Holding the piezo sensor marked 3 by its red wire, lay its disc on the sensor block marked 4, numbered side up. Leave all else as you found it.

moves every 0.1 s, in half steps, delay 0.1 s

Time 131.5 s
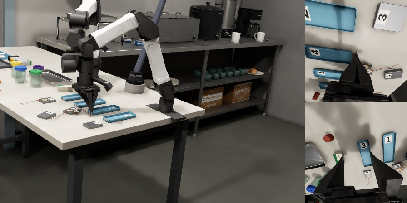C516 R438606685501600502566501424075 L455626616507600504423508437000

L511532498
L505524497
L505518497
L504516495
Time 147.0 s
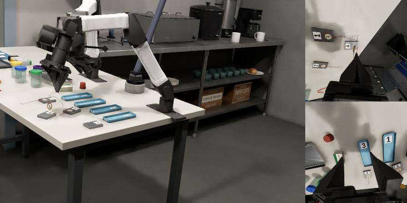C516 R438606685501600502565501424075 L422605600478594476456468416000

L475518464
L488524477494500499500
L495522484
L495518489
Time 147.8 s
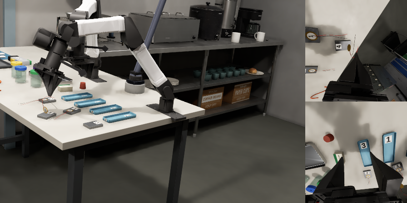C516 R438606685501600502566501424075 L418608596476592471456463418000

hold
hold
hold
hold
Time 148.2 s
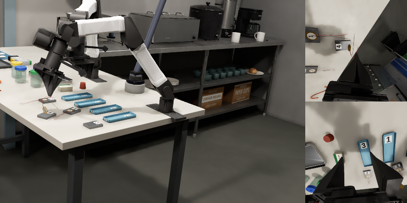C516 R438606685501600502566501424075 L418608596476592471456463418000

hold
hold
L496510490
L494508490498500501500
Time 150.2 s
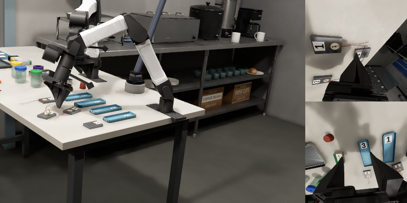C516 R438606685501600502565501424075 L424624610476592471456462418000

L502530506
L499526503
hold
hold
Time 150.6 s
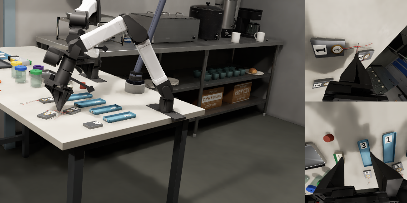C516 R438606685501600502565501424075 L424627610475592470456462419000

hold
hold
hold
hold
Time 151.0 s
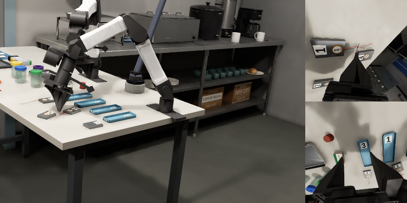C516 R438606685501600502566501424075 L424627610475592470456462419000

hold
hold
hold
hold
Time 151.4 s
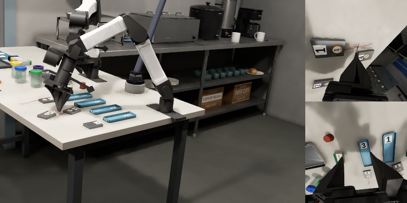C516 R438606685501600502566501424075 L424627610475592470456462419000

hold
L502520503
L501522502501498497514
hold
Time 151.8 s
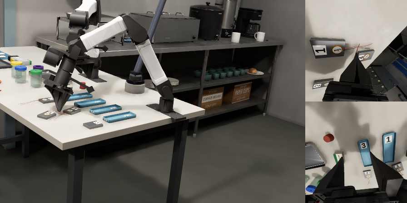C516 R438606685501600502566501424075 L424627610475592470456462419000

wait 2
L499510503
L497488502499500503500
L496462500496500505500
L497436502
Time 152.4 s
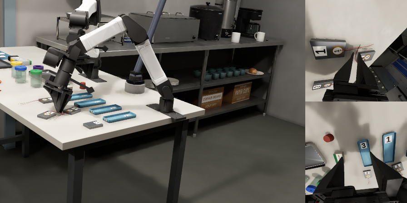C516 R438606685501600502566501424075 L424627610475592471456462418014

L502412506499500506540
L517404513499500506540
L536412520498500504540
L536434520499500503529
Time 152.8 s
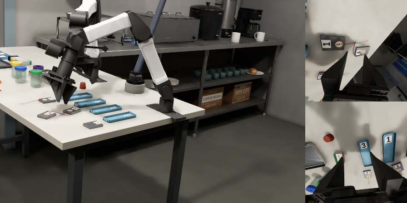C516 R438606685501600502565501424075 L427616612476592470456462419057

L530462514500500500500
L523486509
hold
hold
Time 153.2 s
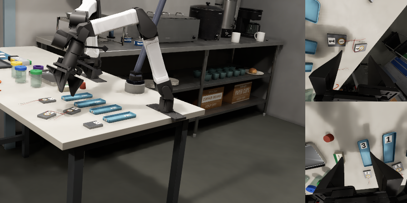C516 R438606685501600502566501424075 L430609613475592470456461419075

L510494508
hold
hold
hold
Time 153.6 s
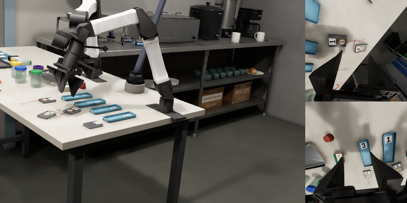C516 R438606685501600502565501424075 L430610613475592470456461419075

hold
hold
hold
hold
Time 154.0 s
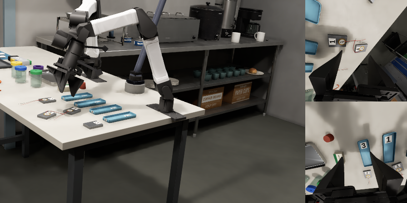C516 R438606685501600502565501424075 L430610613475592470456461419075

done
